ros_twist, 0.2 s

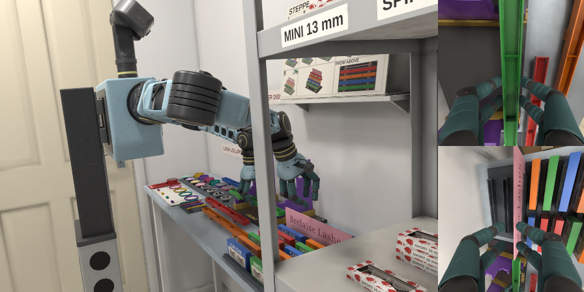R 417 -375 157, 38 1 -93, -93 0 -38, 16, tips 19 -16 131, 19 16 131, -19 16 131, -19 -16 131. L 435 -55 69, 0 0 -100, -100 0 0, 20, tips 19 18 130, 19 -18 131, -19 -18 131, -19 18 131. Base. Camera -145 -1118 451, 39 91 -14, 91 -41 -9

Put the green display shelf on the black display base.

right_twist: {linear: {x: 0.000, y: 0.000, z: 0.000}, angular: {x: 0.00, y: 0.00, z: 0.00}}
right_gripper: {position: 0.016}
right_thumb: {thumb_x: 0.000, thumb_y: 0.000, thumb_z: 0.000}
right_index: {index_x: 0.000, index_y: 0.000, index_z: 0.000}
right_middle: {middle_x: 0.000, middle_y: 0.000, middle_z: 0.000}
right_ring: {ring_x: 0.000, ring_y: 0.000, ring_z: 0.000}
left_twist: {linear: {x: 0.005, y: -0.004, z: -0.035}, angular: {x: -0.01, y: 0.06, z: 0.02}}
left_gripper: {position: 0.006}
left_thumb: {thumb_x: 0.000, thumb_y: 0.000, thumb_z: 0.000}
left_index: {index_x: 0.000, index_y: 0.000, index_z: 0.000}
left_middle: {middle_x: 0.000, middle_y: 0.000, middle_z: 0.000}
left_ring: {ring_x: 0.000, ring_y: 0.000, ring_z: 0.000}
cmd_vel: {linear: {x: 0.000, y: 0.000}, angular: {z: 0.00}}
